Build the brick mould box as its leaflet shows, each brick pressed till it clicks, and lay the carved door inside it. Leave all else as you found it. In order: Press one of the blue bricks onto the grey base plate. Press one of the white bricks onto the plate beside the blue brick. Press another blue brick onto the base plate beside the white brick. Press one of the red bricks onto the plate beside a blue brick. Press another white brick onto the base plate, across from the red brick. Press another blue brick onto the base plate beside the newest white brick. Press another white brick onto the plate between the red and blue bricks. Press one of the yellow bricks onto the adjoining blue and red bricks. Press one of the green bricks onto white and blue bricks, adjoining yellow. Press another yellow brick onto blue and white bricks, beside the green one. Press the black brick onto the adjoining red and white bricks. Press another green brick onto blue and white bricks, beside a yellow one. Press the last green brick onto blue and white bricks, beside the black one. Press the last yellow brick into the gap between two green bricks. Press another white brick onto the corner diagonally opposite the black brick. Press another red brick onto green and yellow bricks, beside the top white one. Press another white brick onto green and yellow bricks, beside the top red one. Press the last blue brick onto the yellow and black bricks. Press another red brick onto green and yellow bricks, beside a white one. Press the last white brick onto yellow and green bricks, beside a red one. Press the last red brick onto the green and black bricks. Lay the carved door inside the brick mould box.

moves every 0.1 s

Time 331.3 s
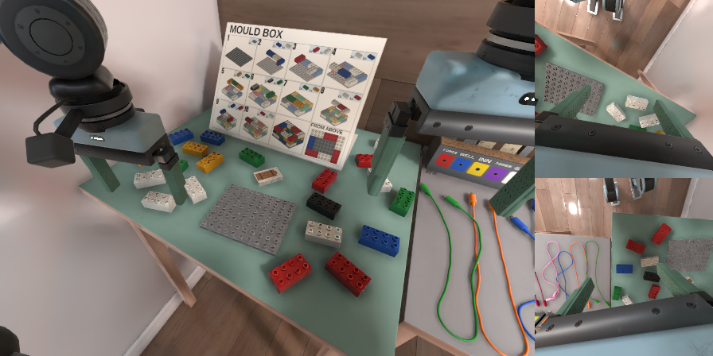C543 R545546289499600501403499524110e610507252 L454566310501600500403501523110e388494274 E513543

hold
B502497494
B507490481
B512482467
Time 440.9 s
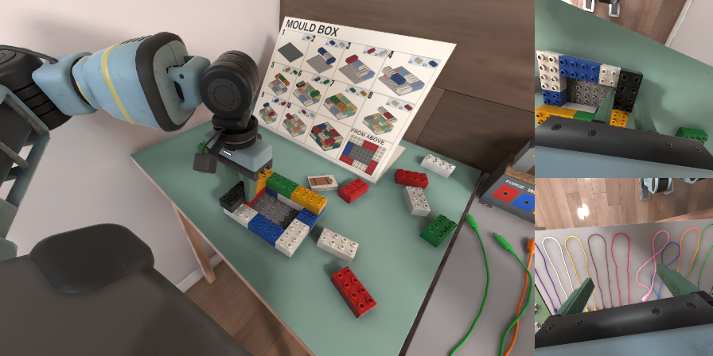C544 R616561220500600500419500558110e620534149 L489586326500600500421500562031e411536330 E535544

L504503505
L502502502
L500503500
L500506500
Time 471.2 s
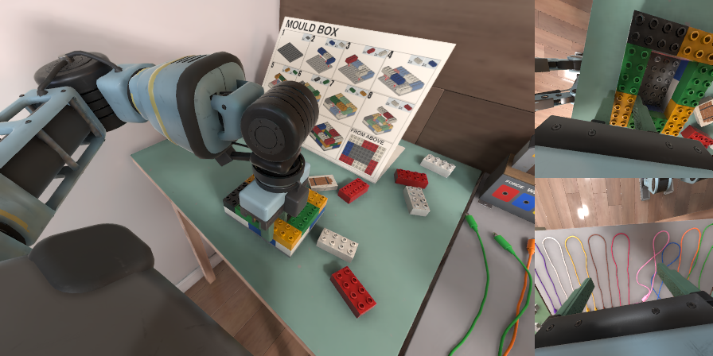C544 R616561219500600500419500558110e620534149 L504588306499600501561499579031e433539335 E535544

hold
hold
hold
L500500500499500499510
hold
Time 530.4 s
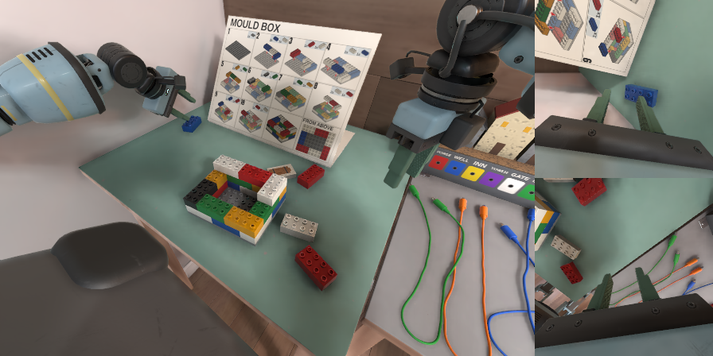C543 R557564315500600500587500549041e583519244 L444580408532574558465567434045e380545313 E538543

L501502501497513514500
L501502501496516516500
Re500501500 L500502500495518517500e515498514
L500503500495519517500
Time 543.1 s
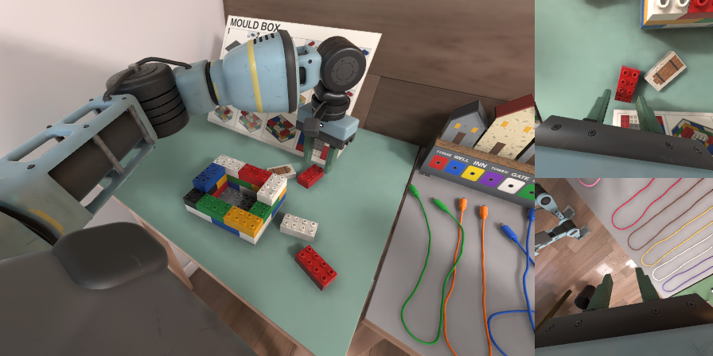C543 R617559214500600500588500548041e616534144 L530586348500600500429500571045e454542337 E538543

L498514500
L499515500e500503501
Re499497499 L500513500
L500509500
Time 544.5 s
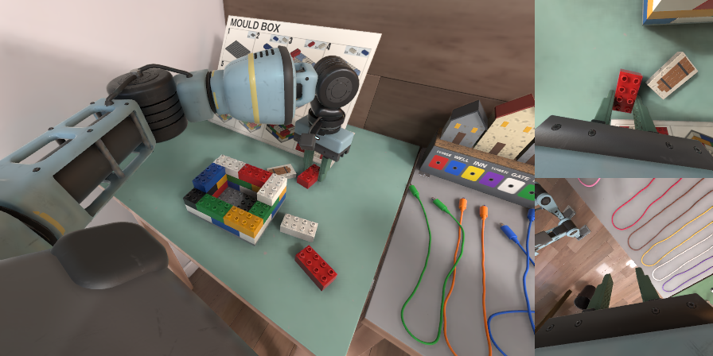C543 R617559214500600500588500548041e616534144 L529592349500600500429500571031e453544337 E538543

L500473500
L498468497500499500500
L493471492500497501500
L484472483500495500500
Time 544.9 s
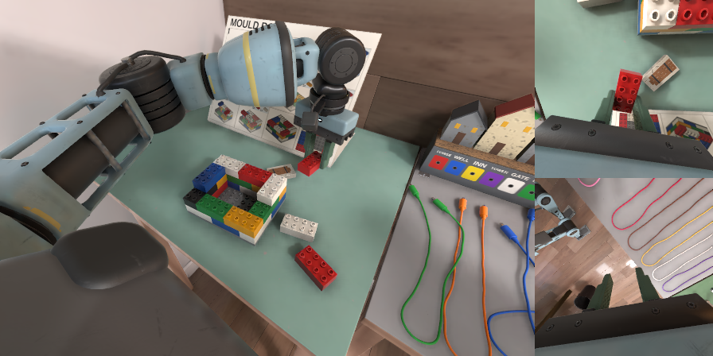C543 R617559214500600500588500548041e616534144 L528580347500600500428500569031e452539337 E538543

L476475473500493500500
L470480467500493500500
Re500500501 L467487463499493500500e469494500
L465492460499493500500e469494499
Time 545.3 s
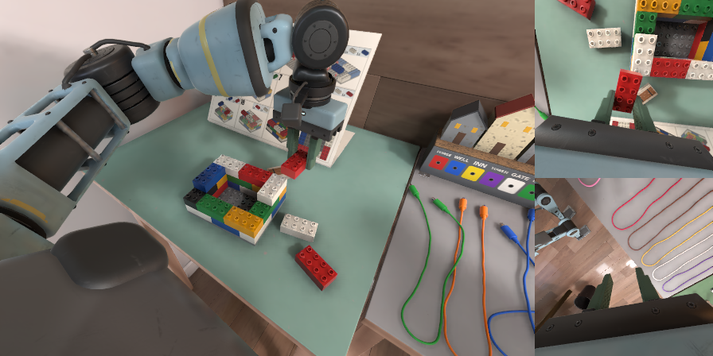C543 R617559214500600500588500548041e616534144 L516572334500600501421500562031e440536338 E538543

L464495460499493501500e470497499
L466498462499492500500e472499497
L469502465499493500500e475500497
L475508472499494500500
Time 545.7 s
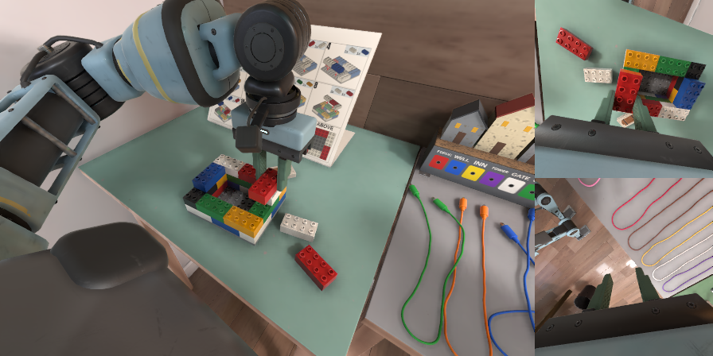C543 R617559214500600500588500548041e616534144 L501571317500600501415500553031e428535337 E538543

L483514480499496501500
L491517489499498501500
L497517496
L500513500
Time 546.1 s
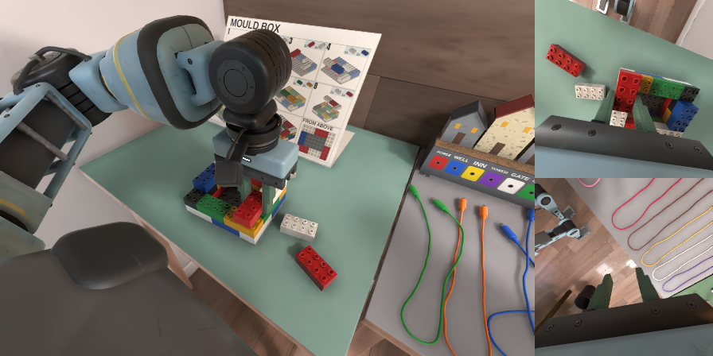C543 R617559214500600500588500548041e616534144 L496578312500600500413500550031e424538336 E538543

L500507500
L500503500
hold
hold
hold
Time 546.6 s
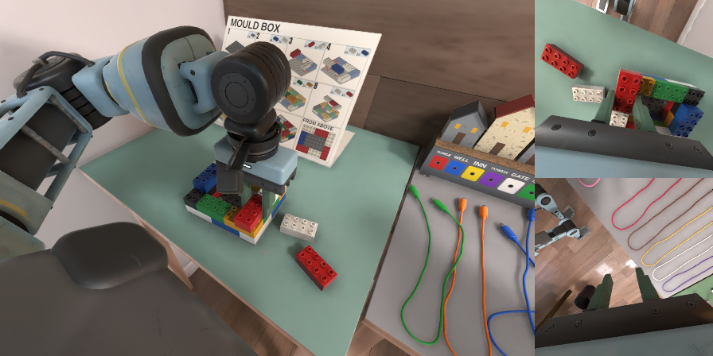C543 R617559214500600500588500548041e616534144 L496580312500600500413500550031e424539336 E538543

hold
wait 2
L502501504
L504502507
L503502505
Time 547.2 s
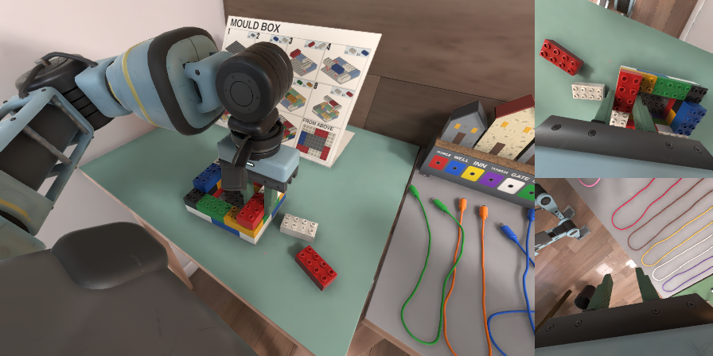C543 R617559214500600500588500548041e616534144 L497580314500600500413500550031e425539336 E538543

L501502502
L500503500
L500506500
L500511500502500499500
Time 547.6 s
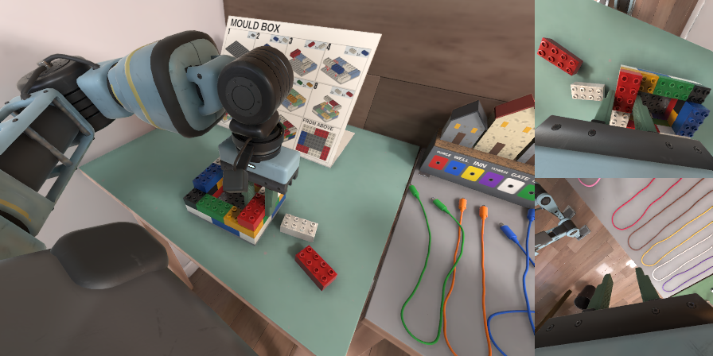C543 R617559214500600500588500548041e616534144 L497581314500600500413500550031e425540337 E538543

L500516501
L500516501501500499500
hold
hold
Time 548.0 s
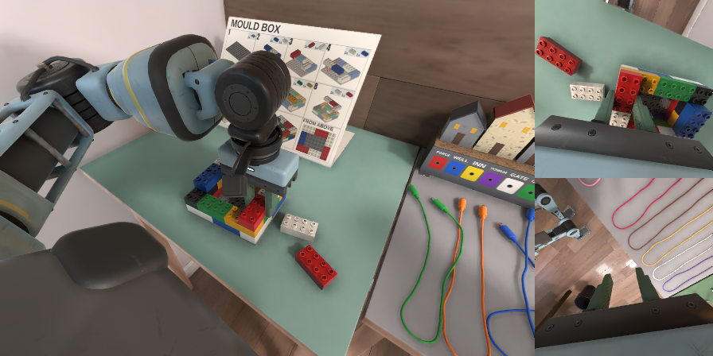C543 R617559214500600500588500548041e616534144 L497582315502600502413500550031e424541337 E538543

L500508500499500501500
L500502500498500502500
L500501500
hold
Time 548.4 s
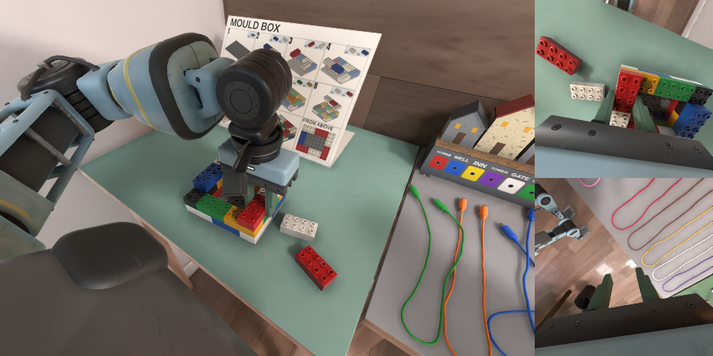C543 R617559214500600500588500548041e616534144 L497582314501600501413500549031e424540337 E538543

hold
L500501500499501501514
hold
hold
hold
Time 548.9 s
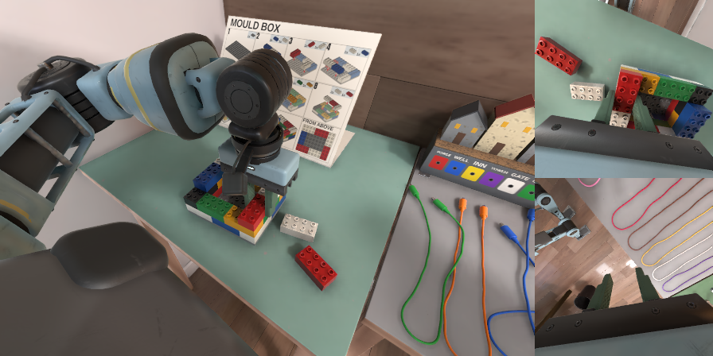C543 R617559214500600500588500548041e616534144 L497582314501600501413500550031e424540337 E538543

hold
hold
hold
hold
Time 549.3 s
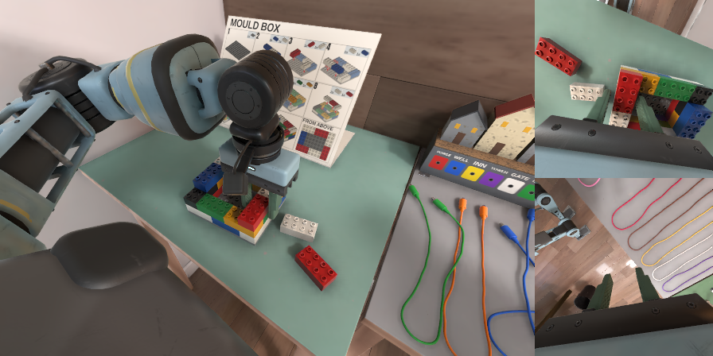C543 R617559214500600500588500548041e616534144 L497582314500600500414500550045e425541337 E538543

L500493500
L500482500e500489500
L502476500500503500500
L506478499500510500500
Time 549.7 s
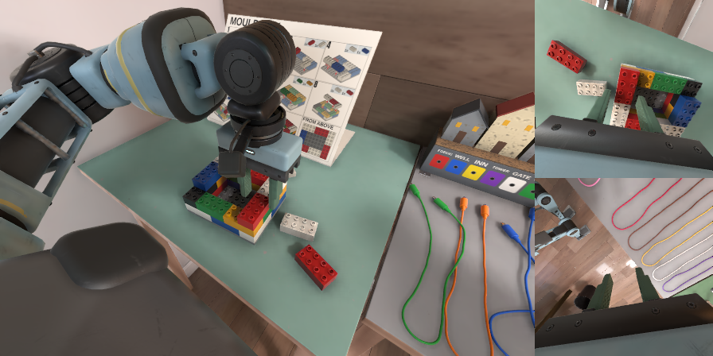C543 R616558213500600500588500548041e616533144 L498574314500600500415500553045e425536336 E538543

L512485498500519500500
L517493497500527500500
L520499496499532500500
L520502496499533500500
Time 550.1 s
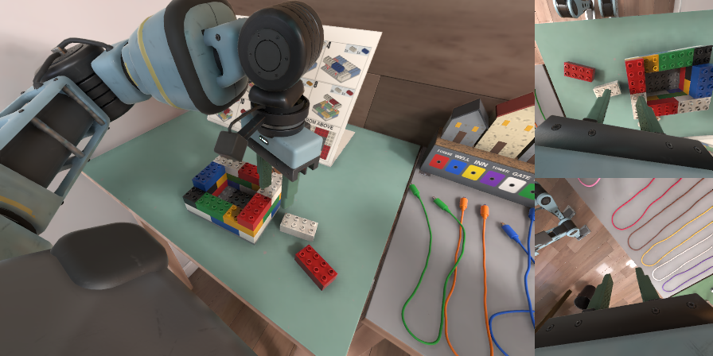C543 R616558213500600500588500548041e616533144 L505571312500600500444500583045e433535337 E538543

L520504497500533500500e522501501
L519506497500533500500e519502501
L518510497500533500500e517506501
L516514497500533500500e515509501
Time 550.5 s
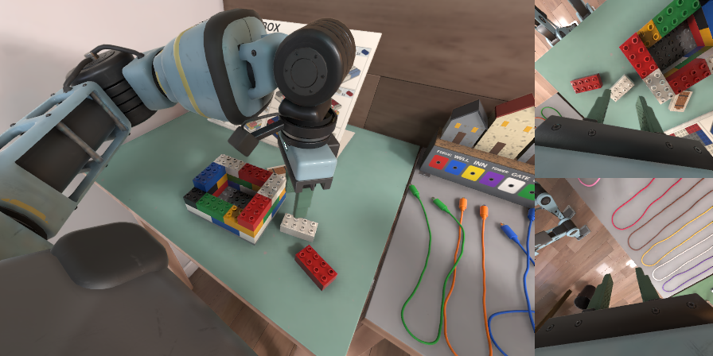C543 R617559214500600500588500548041e616534144 L513575311500600500491500600045e442538338 E538543

L513515497500533500500
L510517498500533500500
L507518499500529500500
L503518500500523500500
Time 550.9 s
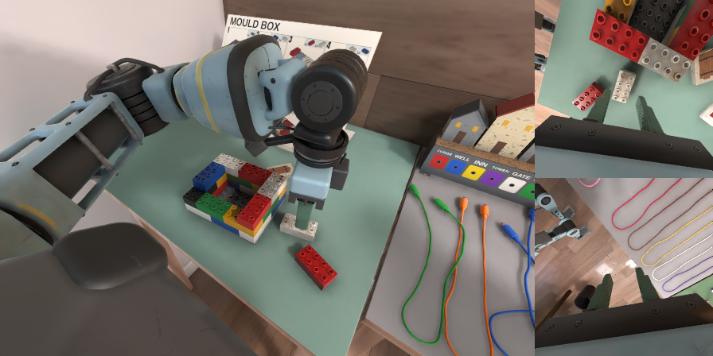C543 R616558213500600500588500548041e616533144 L517582310499600500535500594045e447542338 E538543

L501513500500514499500
L500506500500506499500
hold
hold
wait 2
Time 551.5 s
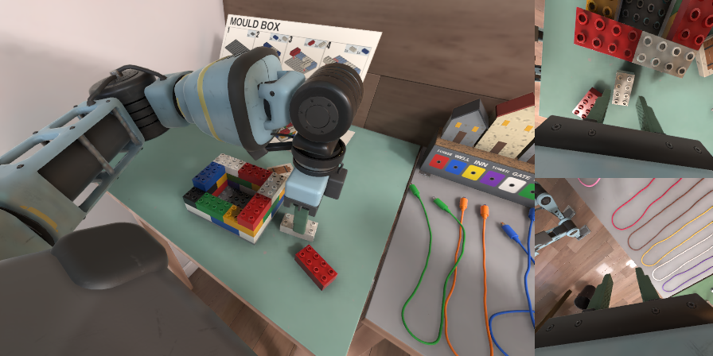C543 R616558213500600500588500548041e616533144 L517584310500600500544500590045e446544338 E538543

L498501500500498500500
L496502499500497500500
L495504499500497500500
L496507500500497500500
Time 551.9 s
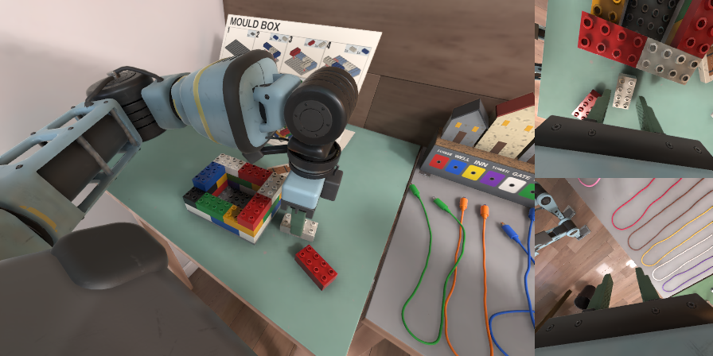C543 R616558213500600500588500548041e616533144 L516586310500600500540500592045e445545338 E538543

L498512500
L499515500
L500514500
L500510500
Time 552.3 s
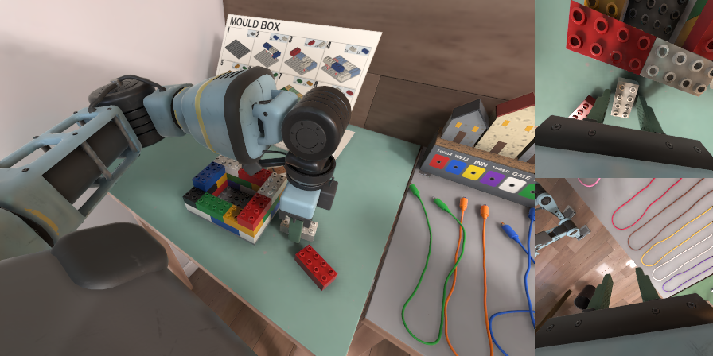C543 R616558213500600500588500548041e616533144 L515591310500600500539500592045e444548338 E538543

L500505500
L500502500
hold
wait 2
L500500500500500500460
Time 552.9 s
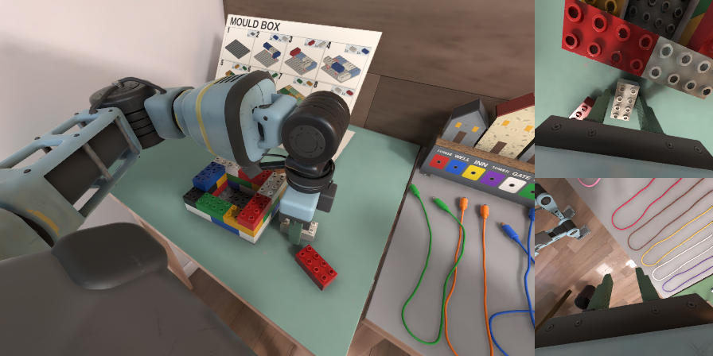C543 R616558213500600500588500548041e616533144 L515592310500600500539500592045e444548338 E538543

L500500500500500500460
L500500500500500500460
L500500500500500500469
hold
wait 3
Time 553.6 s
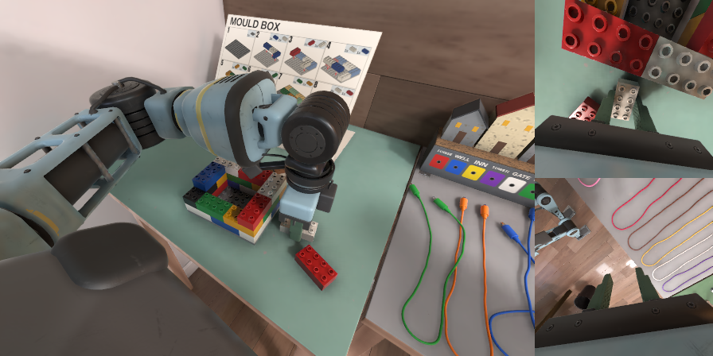C543 R616558213500600500588500548041e616533144 L515592310500600500539500592031e444548338 E538543

Re499495498 L500486500e501489499
L500472500
L498469498500501500500
L494474494
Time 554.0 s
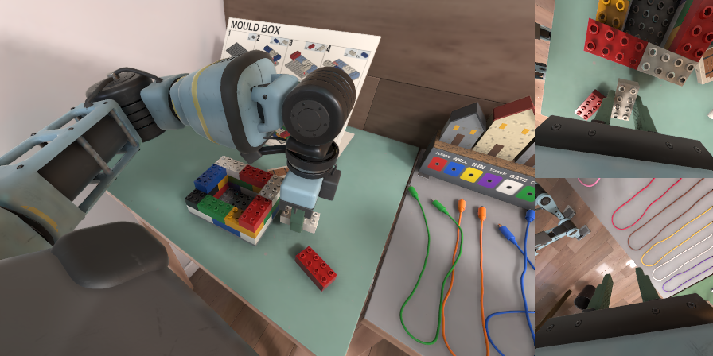C543 R617560214500600500588500548041e616534144 L515584310500600500540500592031e445545338 E538543

L486474489500502500500e492482500
L476475484500503500500e483475499
L466479484500503500500e474480498
L460484487499503501500e466489498
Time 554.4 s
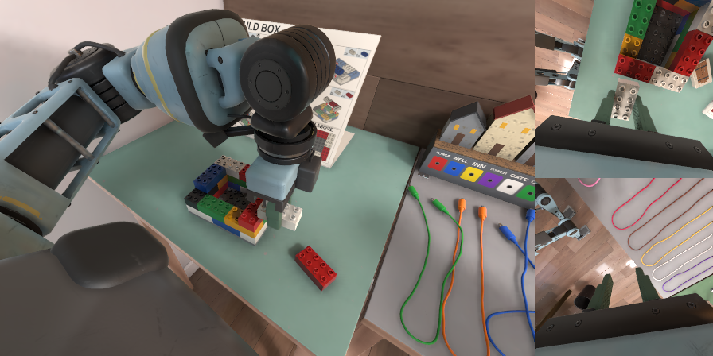C543 R617560214500600500588500548041e616534144 L503574304500600501544499590031e438536338 E538543

L457490498499503501500
L457494510499503500500
L461499519499503500500
L468503523500503501500
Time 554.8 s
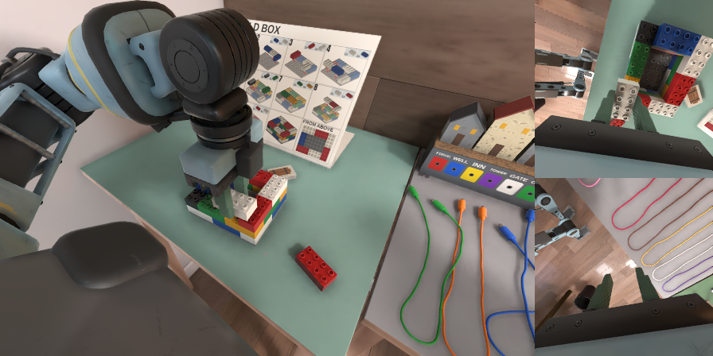C543 R617560214500600500588500548041e616534144 L486572309500600500548500588031e418537335 E538543

L479509521
L487514516500501501500
L494516509500501500500
L498515503
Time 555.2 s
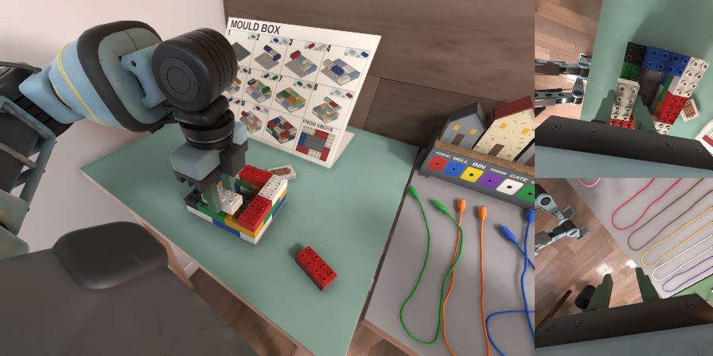C543 R617560214500600500588500548041e616534144 L481578314500600500549500587031e408541332 E538543

L500511500
L500508500
hold
hold
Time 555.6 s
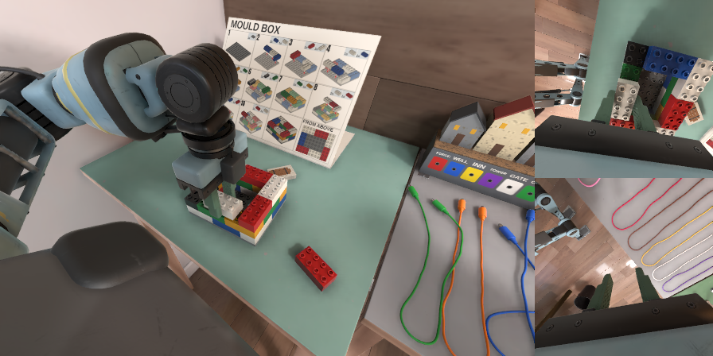C543 R617560214500600500588500548041e616534144 L481581314500600500549500587031e407542331 E538543

hold
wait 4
L504501498
L508502497
R500500500 L506502498
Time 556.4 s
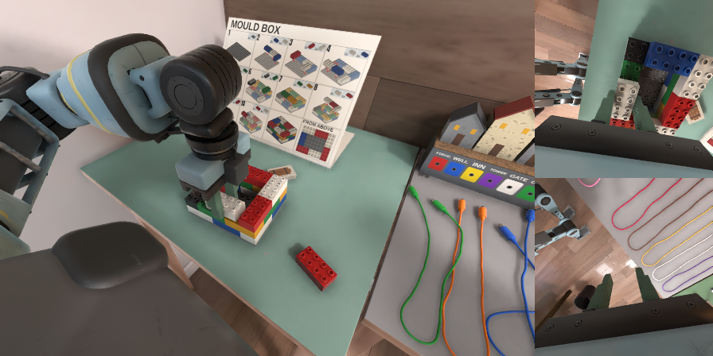C543 R617560214500600500588500548041e616534144 L483581314500600500549500587031e409543332 E538543

L503502499
L500503500
L500506500
L500511500e498501499
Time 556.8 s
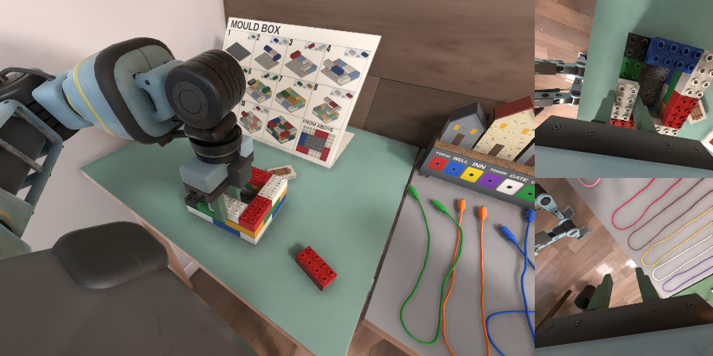C543 R617560214500600500588500548041e616534144 L483582314500600500549500587031e410543333 E538543

L500516500
L500516500
hold
hold
L500507500
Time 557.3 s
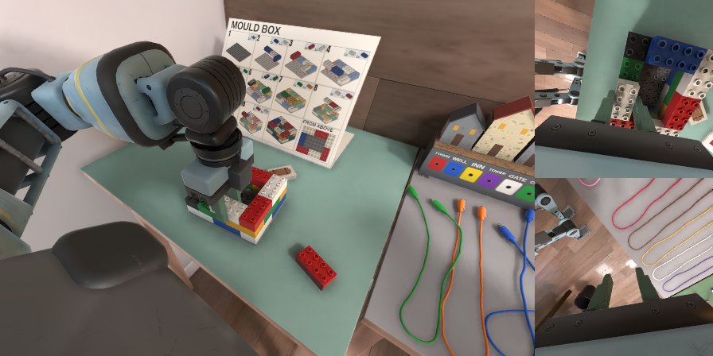C543 R617560214500600500588500548041e616534144 L483583314500600501549499587031e410543333 E538543

L500502500
L500501500
hold
hold
L500501500500501501514
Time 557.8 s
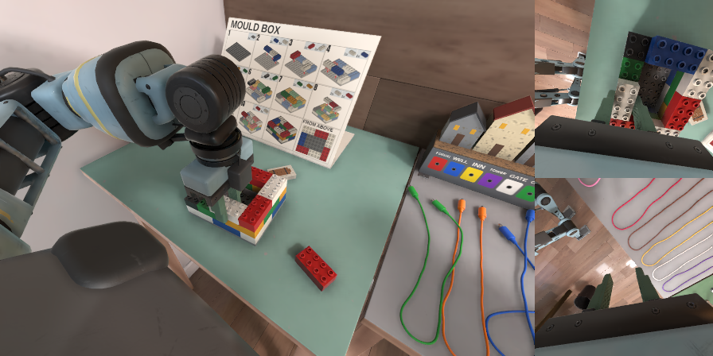C543 R617560214500600500588500548041e616534144 L483583314500600500549500587031e410543332 E538543

hold
hold
hold
L500493500
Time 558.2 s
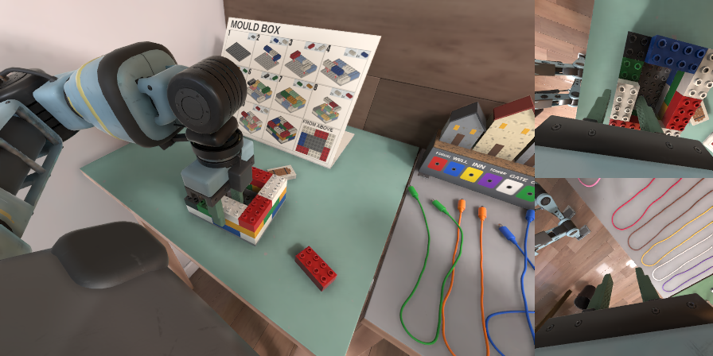C543 R617560214500600500588500548041e616534144 L483584314499600500550500587045e410543332 E538543

L500481500
L503474498500501499500
L508474495500503500500
L518480490499505500500
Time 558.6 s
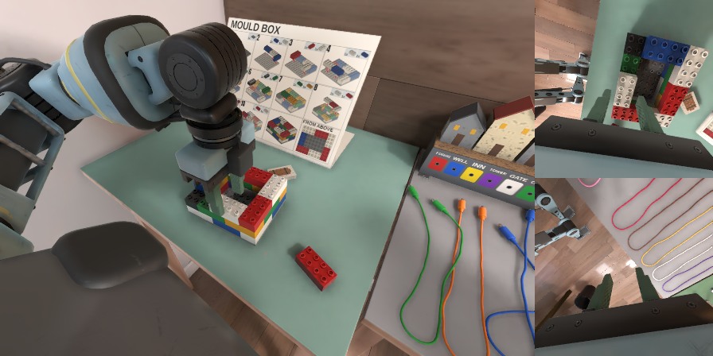C543 R617560214500600500588500548041e616534144 L485574313500600500552500586045e413540334 E538543

Re500500501 L530487483500507500500e538488510
L538494478500508500500e548489510
L541499475500509500500e553492508
L542503474500509500500
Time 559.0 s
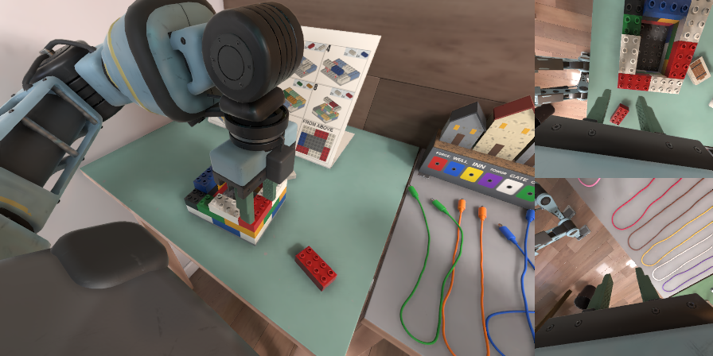C543 R617560214500600500588500548041e616534144 L499570304499600500561500579045e433535337 E538543

L543506474500509500500
L541511475500509499500
L538516477500509499500
L531520481500509500500
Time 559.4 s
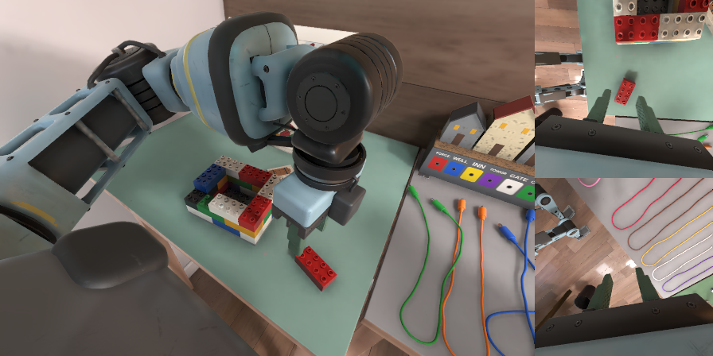C543 R617560214500600500588500548041e616534144 L517575293500600501571500570045e456536336 E538543

L523524486499509500500e526510495
L514524492500508499500
L506521497500506499500
L502514499500504499500
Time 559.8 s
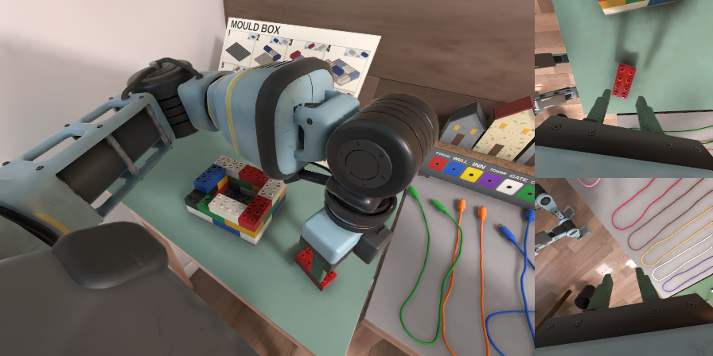C543 R617560214500600500588500548041e616534144 L524585289500600500579500561045e463541335 E538543

L500506500500502500500
hold
hold
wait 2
L499501499
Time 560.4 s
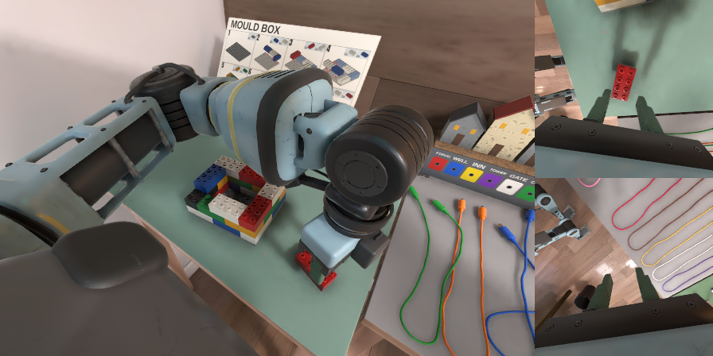C543 R617560214500600500588500548041e616534144 L524586289500600500580500560045e463542335 E538543

L497502498500501500500
L496505498
L497507499500501500500
L498511500
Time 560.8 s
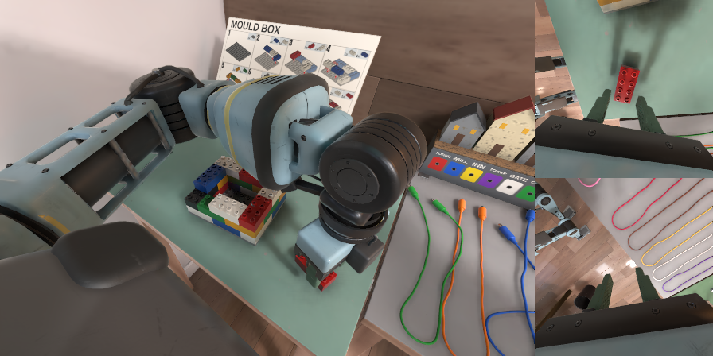C543 R617560214500600500588500548041e616534144 L523588288500600500581500559045e463543335 E538543

L499514500
L499514500
L500510500
L500505500
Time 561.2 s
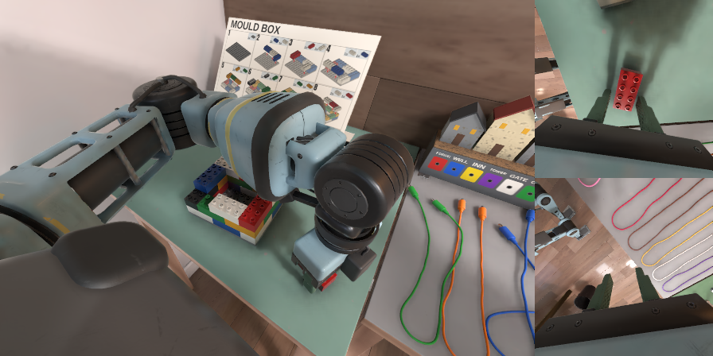C543 R617560214500600500588500548041e616534144 L523593288500600500581500559045e462546335 E538543

L500502500
hold
hold
L500500500500500500460
L500500500500500500460
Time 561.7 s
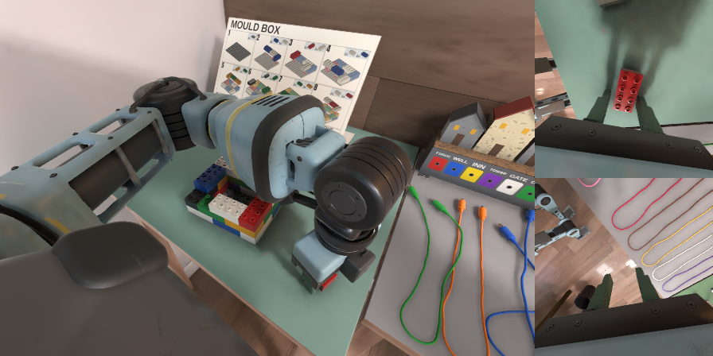C543 R617560214500600500588500548041e616534144 L523594288500600500581500559039e462547335 E538543

L500500500500500500461
hold
hold
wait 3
L500486500
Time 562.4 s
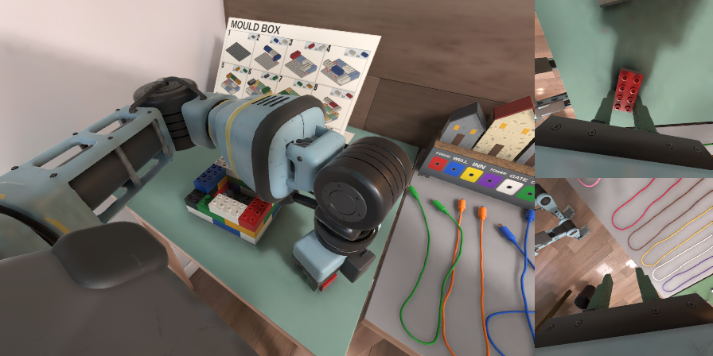C543 R617560214500600500588500548041e616534144 L522594288499600500581500559031e462547335 E538543

L500472500
L498468501500499500500
L493472504500497500500e493483501
L484474511500494500500e480484504
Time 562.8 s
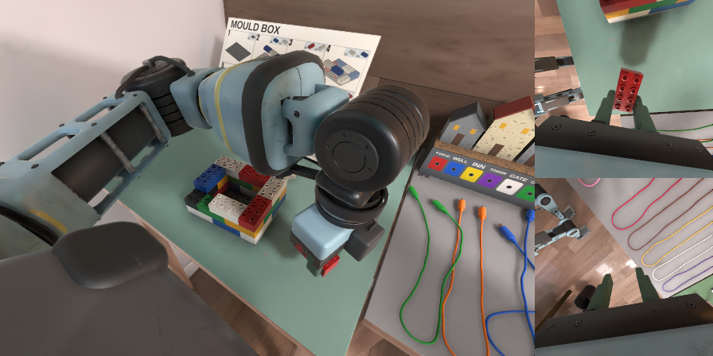C543 R617560214500600500588500548041e615534144 L520580289500600500579500561031e461540336 E538543

L474474516500492500500e467485506
L466479520499492500500
L461484523500492500500
L459490525500492501500
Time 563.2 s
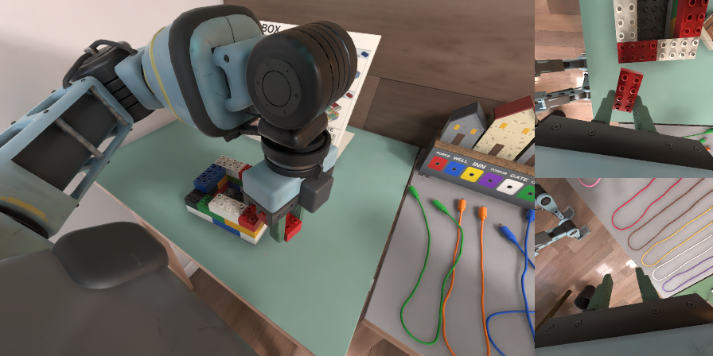C543 R617560214500600500588500548041e616534144 L505572298501600500571500570031e444536338 E538543

L458493526500492501500
L458496526500492500500
L458498526500491500500e444502490
L459499525500491501500
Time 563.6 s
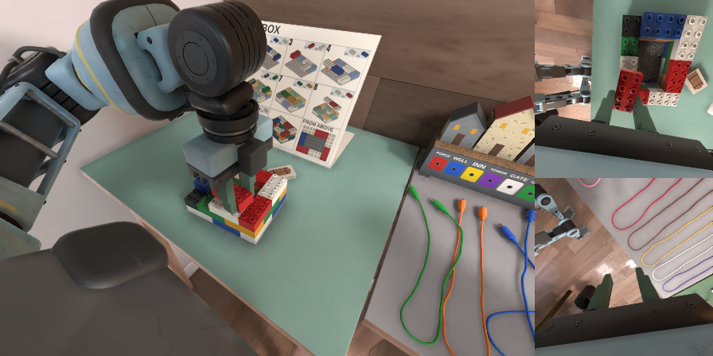C543 R617560214500600500588500548041e616534144 L487570310500600500561500579031e420537335 E538543

L461500523500492501500
L466503520500492500500
L472505517500492500500
L481508511500494501500
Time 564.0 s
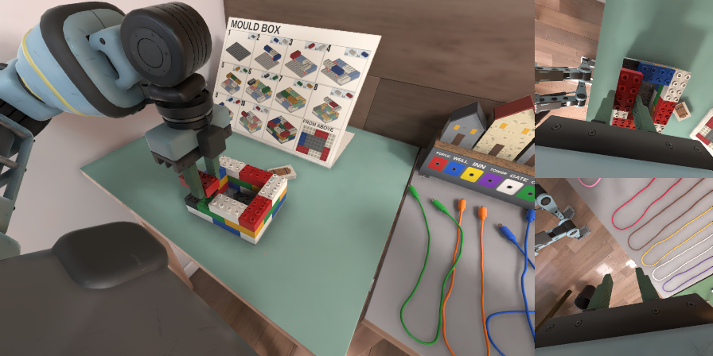C543 R617560214500600500588500548041e616534144 L474572318501600499552500586031e401540328 E538543

L489510507501496501500
L496507503
L499503501500499500500
hold
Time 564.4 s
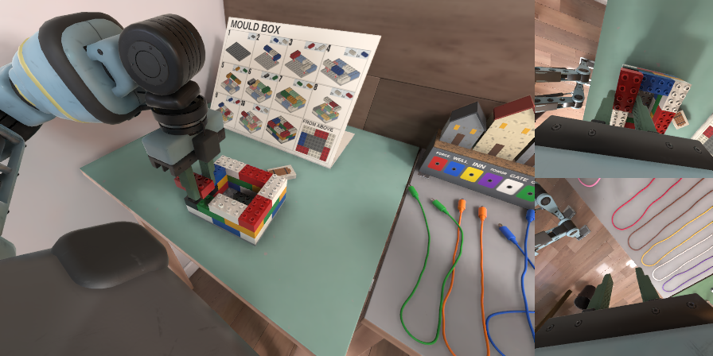C543 R617560214500600500588500548041e616534144 L472575319500600500549500587031e398541326 E538543

L500500500
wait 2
L501504500500499500500
L501508500
L501512500
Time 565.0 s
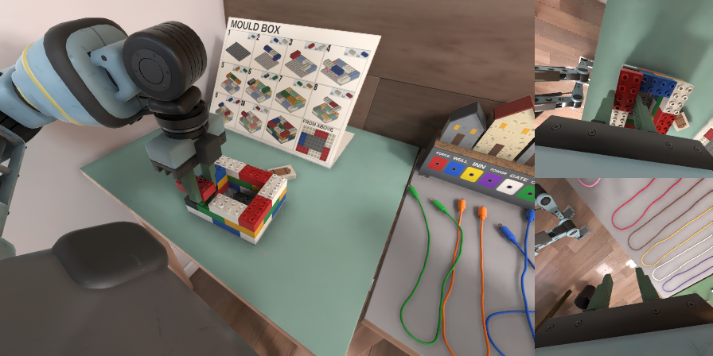C543 R617560214500600500588500548041e616534144 L472577319500600500548500588031e398541326 E538543

L501513500
L501511500
L501508500
hold
